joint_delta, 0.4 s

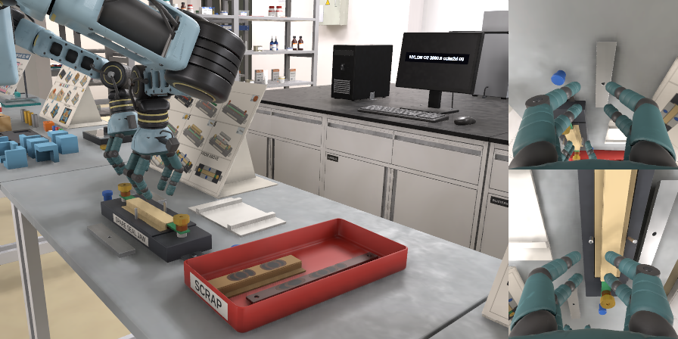R joints 63 14 -93 93 -116 80 82, 381 33 924, 0 5 -100, -100 0 0, 32, tips 19 -24 131, 19 24 131, -19 24 131, -19 -24 131. L joints 70 62 -99 105 -96 58 42, 420 226 922, -1 -24 -97, 100 -1 -1, 34, tips 19 25 131, 19 -25 131, -19 -25 131, -19 24 131. Torso joints 831. Base. Camera -53 -843 1232, 60 75 -27, 78 -62 0

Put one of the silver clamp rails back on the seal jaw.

R476352550208538377342501t500500500i500500500m500500500r500501500 L474479519346581485338500t500500500i500500500m500500500r500500500 B500500500
